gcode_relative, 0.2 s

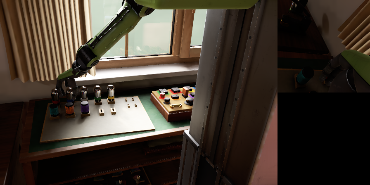R 240 -591 118, 1 -6 -100, 73 -68 5, 42, tips 15 18 125, 23 75 126, 6 75 125, -10 40 66. Base. Camera 262 365 569, -31 -85 -43, -95 32 3

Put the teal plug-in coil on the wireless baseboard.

G91 G1 X31.5 Y-7.1 Z-3.1 A-0.1 B-2.1 C-12.9 S41.7
